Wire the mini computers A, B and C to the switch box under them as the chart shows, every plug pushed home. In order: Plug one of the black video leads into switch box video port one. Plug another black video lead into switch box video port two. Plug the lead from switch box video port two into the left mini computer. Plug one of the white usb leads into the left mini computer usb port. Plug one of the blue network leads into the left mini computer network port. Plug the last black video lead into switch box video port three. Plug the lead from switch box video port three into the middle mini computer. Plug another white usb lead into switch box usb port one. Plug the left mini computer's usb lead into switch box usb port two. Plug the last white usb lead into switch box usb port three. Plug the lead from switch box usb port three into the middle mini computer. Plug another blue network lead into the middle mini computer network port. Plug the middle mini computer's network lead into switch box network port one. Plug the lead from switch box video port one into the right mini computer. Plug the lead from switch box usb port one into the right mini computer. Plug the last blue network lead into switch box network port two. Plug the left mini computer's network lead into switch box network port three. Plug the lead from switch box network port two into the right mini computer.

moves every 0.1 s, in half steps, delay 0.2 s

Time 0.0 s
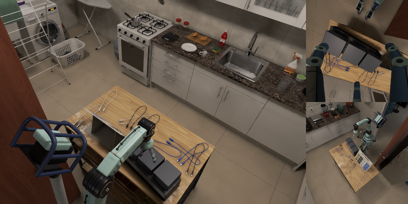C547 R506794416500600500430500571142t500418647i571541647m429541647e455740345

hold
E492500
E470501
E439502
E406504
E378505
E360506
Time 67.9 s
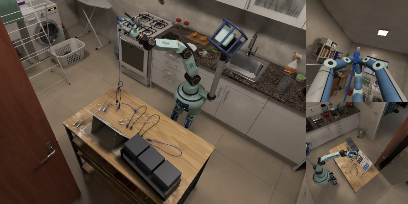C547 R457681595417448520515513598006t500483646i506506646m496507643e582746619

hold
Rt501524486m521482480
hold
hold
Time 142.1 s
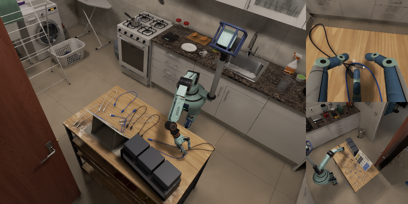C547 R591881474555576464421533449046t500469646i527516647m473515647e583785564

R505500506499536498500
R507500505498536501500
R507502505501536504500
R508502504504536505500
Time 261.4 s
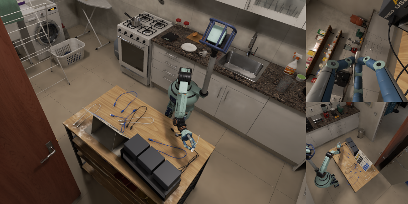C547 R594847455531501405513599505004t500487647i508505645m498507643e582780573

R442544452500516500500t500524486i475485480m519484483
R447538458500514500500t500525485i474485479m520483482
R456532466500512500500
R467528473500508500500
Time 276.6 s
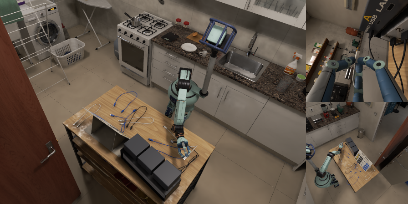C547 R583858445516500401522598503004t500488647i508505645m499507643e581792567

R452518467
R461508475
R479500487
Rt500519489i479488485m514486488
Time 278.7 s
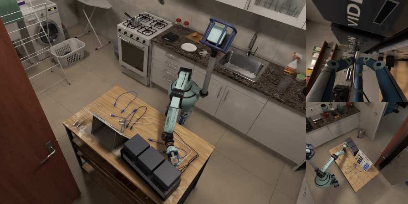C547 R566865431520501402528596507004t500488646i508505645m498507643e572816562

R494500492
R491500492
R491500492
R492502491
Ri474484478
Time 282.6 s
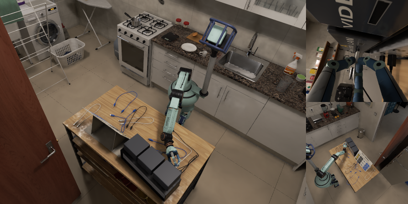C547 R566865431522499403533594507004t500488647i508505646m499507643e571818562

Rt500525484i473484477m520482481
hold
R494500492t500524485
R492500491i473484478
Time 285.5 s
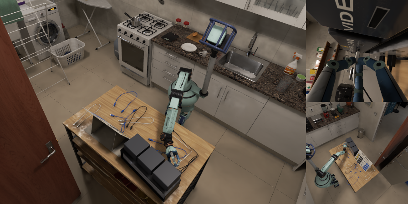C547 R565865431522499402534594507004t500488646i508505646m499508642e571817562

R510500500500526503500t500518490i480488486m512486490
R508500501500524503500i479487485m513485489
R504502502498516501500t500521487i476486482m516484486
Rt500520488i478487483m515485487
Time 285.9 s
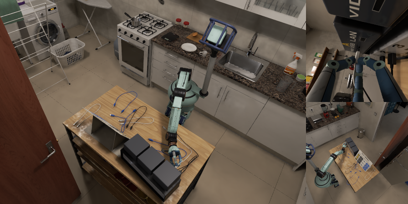C547 R567865431507499400532595501004t500488647i508505646m499508643e576813562

Rt500518490i480488486m512486490
hold
Rm512486489
R500500500503494500500
R499500498504488499500
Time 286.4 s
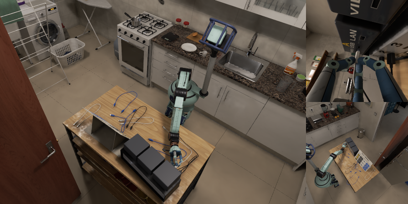C547 R567865432503498400532595499004t500488647i509505646m499507643e578812561

R497500497503484497500
R499500498502486499500
R497500497503492500500
R496500495
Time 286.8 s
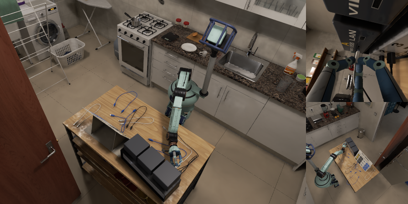C547 R567865431508500400533595503004t500488647i509505646m499507643e576812562

R493500495500498500500
R493502495
R493500495
R495500494t500519489i479488485m513486488
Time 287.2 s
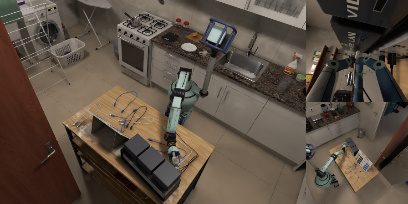C547 R567865430514501401533594506004t500488647i509505646m499507643e574814562

R495500494t500522487i476486481m516484485
Rt500524486i474484479m518483483
Rt500525484i473484477m519482481
Ri473484478
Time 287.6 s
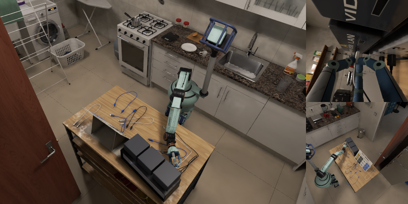C547 R566865430514501401532594506004t500488647i508505646m499508643e574815562

hold
R499500498m519482482
R503500503t500524485
R508500506500506500500
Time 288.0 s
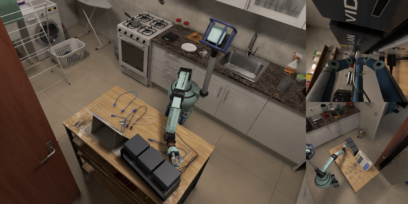C547 R566865430514501401532594506004t500488646i508505645m499508643e574815562

R508500509498512501500t500522487i475485481m516483485
R502500506t500518490i480488486m512486490
R496500498
R492498494
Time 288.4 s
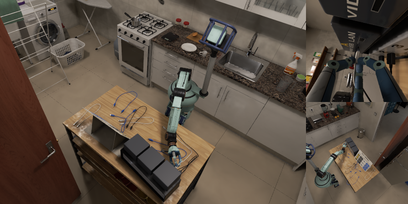C547 R567865431510501400532595504004t500488647i509505646m499507643e576812562

R492500494500502500500
R495500494
R495502494t500519489i478488484m513485488
Rt500522487i476486481m516484485
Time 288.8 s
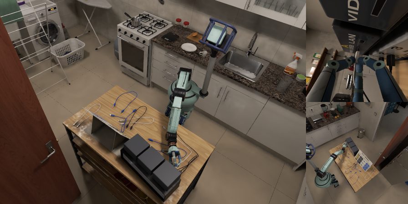C547 R566865431508500400532595503004t500488647i509505646m499507643e576813562

Rt500524486i474485479m518483483
Rt500525484i473484477m519482481
hold
hold
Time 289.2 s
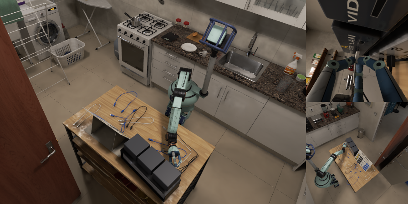C547 R566865430508500400532595503004t500488647i509505646m499508643e576814561

R494500492m519482482
R491500489
R487500487i473484478
R487500485
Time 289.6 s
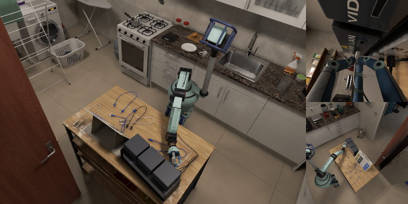C547 R566865430508500400532595503004t500488646i508505645m499508643e576814561

Rt500524485
R491502489
hold
hold
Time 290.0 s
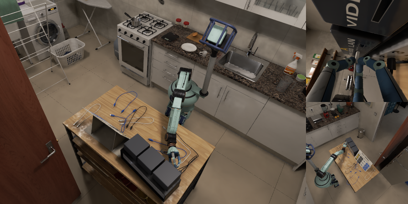C547 R565865429508500400532595503004t500488646i508505645m499508643e575816561

R495502494t500521487i476486481m517486485
R496500495t500505495i492495493m502495496
R499500498t500487500i511506500m483506503
R502500499t500484500i518510501m476510504
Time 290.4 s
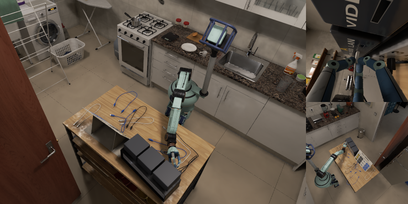C547 R565865429508500400532595503004t500488646i508505645m499508643e575816561

Rt500481501m476510504
R503500503t500490501m480505502
R504500507t500497501m486502501
R505498512t500501500
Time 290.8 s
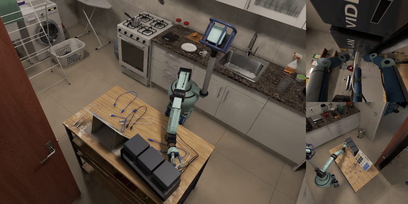C547 R565865429508500400532595503042t500470646i524514646m477517646e575815561

R503496526
R502494537m499500500
R499492537508500506500m501499500
R500494531516500516500m502499500
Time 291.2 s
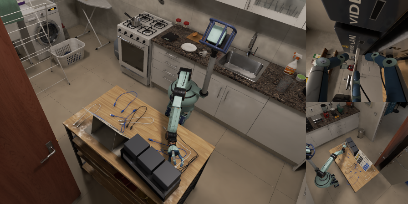C547 R565865432508500400532595503050t500469647i526515646m467517647e575811562

R500494531522500521500m503498500
R500494531525500524500m503498500
R499490530526500525500m503499500
R499490527528500524500m503499500
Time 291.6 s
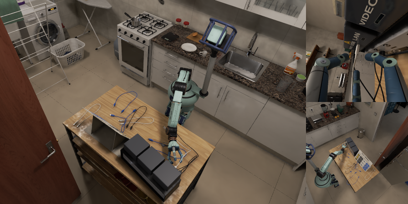C547 R565864440507513401521597515048t500469646i527515646m469516647e575799566

R499488521528500524500
R500488518527500527500m502500500
R501488514527500527500
R502488512529500526500
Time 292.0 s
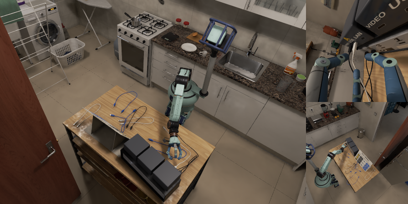C547 R565862446503533406503594533046t500469646i527515646m472515647e577787571

R502486509528500524500
R502486506526500525500
R505486503525500524500
R500484500521504522500
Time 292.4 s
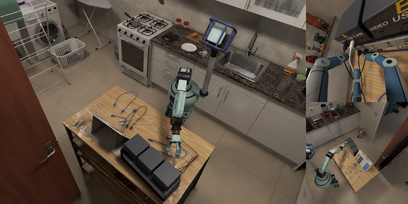C547 R565860449495551414485584551046t500469646i527515646m473515647e580780574

R500486497523502522500
R505488496526500522500
R506486495528500524500
R505484493526500525500
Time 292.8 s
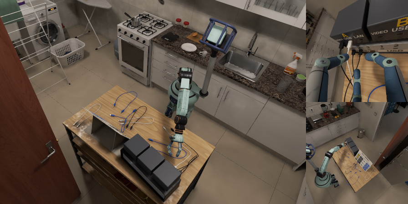C547 R565857449485562423473573563046t500469646i527515646m473515647e584778574

R504484492526502525500
R505484491526502525500
R505484491524500527500
R505484491524500527500
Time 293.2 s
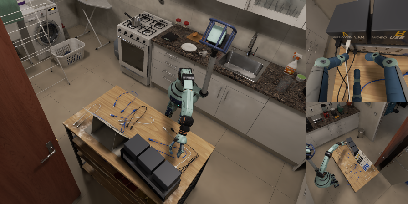C547 R566854448472573438460550577046t500469646i527515646m473515647e589782571

R505486491525502524500
R505488491522502521500
R502492493514502514500
R502496499506500508500
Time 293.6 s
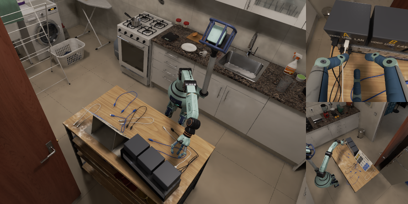C547 R567850447459577452453527584046t500469646i527515646m473515647e594793565

R500498500
hold
hold
R486494514503504500500
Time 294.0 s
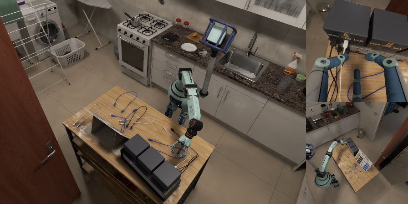C547 R567849447455577456452521585046t500469646i527515646m473515647e596801561

R467486532506506501500
R447490552508508501500
R434500565513512500500
R428506570513514500500
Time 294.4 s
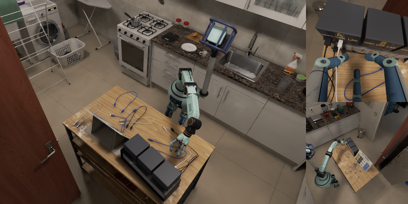C547 R562848451453578459454518587046t500469646i527515646m473515647e595797563

R429510571513514500500
R428514573511516501500
R428516570510516500500
R426516571510516500500
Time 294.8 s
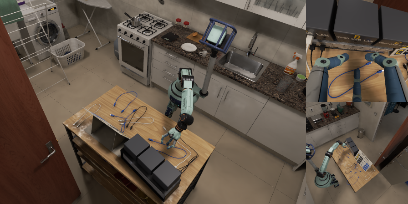C547 R546849467449581471463510592046t500469646i527515646m473515647e588784570

R428516573508518501500
R429520571507518502500
R428520570506518501500
R429520568507518499500
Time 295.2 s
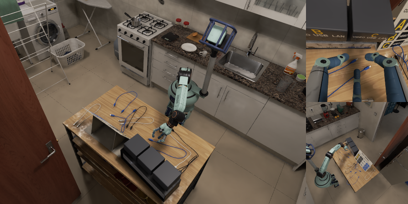C547 R530853483446582482475505597046t500469646i527515646m473515647e581778575

R429520571507518499500
R429522571506518501500
R428522570504518502500
R428522570504518502500
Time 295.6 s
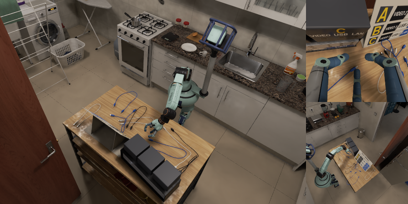C547 R515857498444583493488501599046t500469646i527515646m473515647e575774580

R428522570504520502500
R428524570504520502500
R429524571503520503500
R429524571503520503500
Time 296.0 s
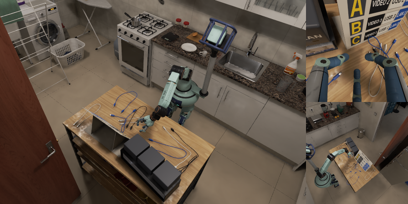C547 R499862514443582503502498600046t500469646i527515646m473515647e568773584

R429524568503518503500
R428528570501518502500
R429526568500520503500
R429526571501520504500
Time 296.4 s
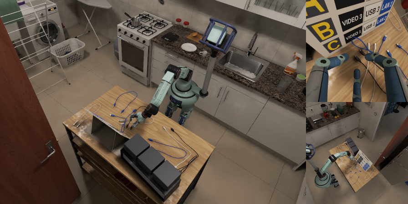C547 R485867528443581511515497599046t500469646i527515646m473515647e560775587

R431528570501518504500
R429530568500520503500
R429530568498520504500
R429532568499518506500
